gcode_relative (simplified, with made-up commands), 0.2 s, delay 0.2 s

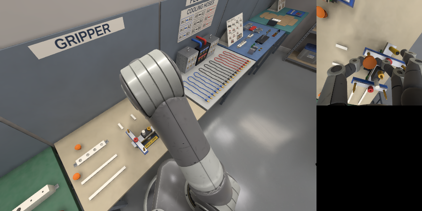R 462 317 1016, -1 -5 -100, -29 -95 5, 26, tips 0 -25 175, 30 95 176, 0 24 178, -30 95 176. Base. Camera 13 169 1725, 59 10 -80, 17 -99 0

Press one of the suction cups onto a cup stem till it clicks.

G91 G1 X0.0 Y0.0 Z0.0 A0.0 B0.0 C0.0 S36.9
M100 (thumb) 0.0 -5.8 0.2
M100 (index) 0.0 3.7 -2.0
M100 (middle) 0.0 5.4 -0.1
M100 (ring) 0.0 4.0 -2.0
